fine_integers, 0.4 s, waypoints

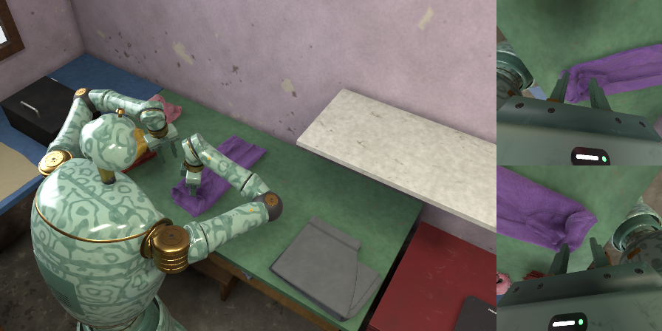R 405 -39 119, -1 15 -99, -80 -60 -8, 39. L 448 118 139, 8 -11 -99, 91 -39 12, 38. Base. Camera -298 -815 1296, 55 42 -72, 61 -80 0
40468,-3900,11871,-26942,13376,1205,3918,44764,11755,13882,25161,16447,185,3762,0,0,0

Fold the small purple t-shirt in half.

39728,-6474,10693,-24124,18089,1553,3918,41110,7518,10936,22850,19621,-1143,3762,-3,-14,-1
